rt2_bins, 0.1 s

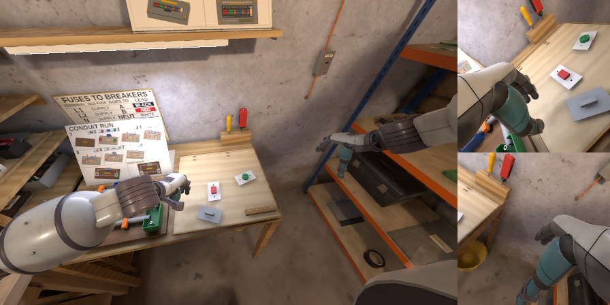R 500 -481 1062, 0 0 -100, 100 0 0, 119, tips 21 -14 152, 30 130 154, 6 130 155. L 467 136 964, 0 1 -100, -97 25 0, 47, tips 21 -24 153, 33 -90 155, 9 -93 155. Base. Head -8 45. Camera 139 -11 1527, 70 -10 -71, -14 -99 0

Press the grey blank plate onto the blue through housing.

0 128 128 128 128 128 128 0 128 128 128 128 128 128 128 128 128 121 111 127 129 128 121 192 128 126 128 128 130 128 128 131 128 128 128 128 128 128
